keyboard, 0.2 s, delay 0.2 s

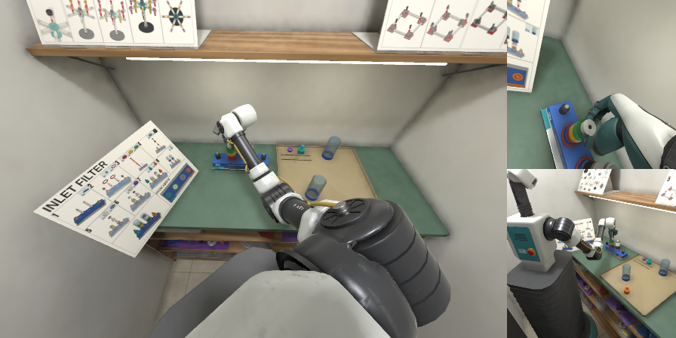R -103 536 585, 0 100 -1, -58 1 81, 22, tips 15 28 125, 23 66 126, 6 64 125, -10 41 57, -22 42 51. Base. Head -38 50. Camera 669, 1 77 63, 100 -1 0

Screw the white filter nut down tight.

> w1 e23 x15
